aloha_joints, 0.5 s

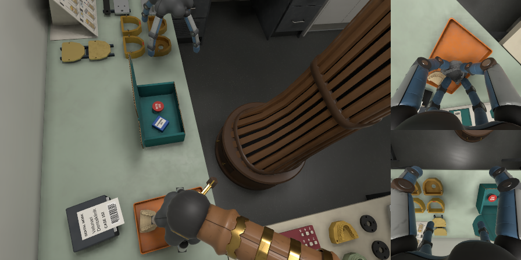R joints 51 85 -99 111 82 -83 16, 631 -218 1032, 0 0 -100, 70 71 0, 195, tips 0 -110 179, 110 0 179, 0 109 179, -110 0 179. L joints 56 84 -111 91 83 -69 30, 699 385 919, 0 0 -100, -99 14 0, 38, tips 0 28 176, 35 1 178, 0 -30 178, -34 -1 177. Torso joints 439. Base. Camera 744 397 1624, -19 -37 -91, -97 20 12
[0.973, 1.463, -1.930, 1.585, 1.443, -1.209, 0.519, 0.20, 0.000, 0.028, 0.176, 0.035, 0.001, 0.178, 0.000, -0.030, 0.178, -0.034, -0.001, 0.177, 0.884, 1.490, -1.734, 1.944, 1.431, -1.447, 0.280, 1.00, 0.000, -0.110, 0.179, 0.110, 0.000, 0.179, 0.000, 0.109, 0.179, -0.110, 0.000, 0.179, 0.439, 0.000, 0.000, 0.000]

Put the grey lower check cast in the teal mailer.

[0.892, 1.519, -1.896, 1.734, 1.430, -1.248, 0.489, 0.12, 0.000, 0.008, 0.164, -0.003, 0.001, 0.156, 0.000, 0.004, 0.155, 0.002, 0.000, 0.156, 0.883, 1.490, -1.734, 1.943, 1.431, -1.447, 0.280, 1.00, 0.000, -0.110, 0.179, 0.110, 0.000, 0.178, 0.000, 0.110, 0.179, -0.110, 0.000, 0.179, 0.439, 0.000, 0.000, 0.000]
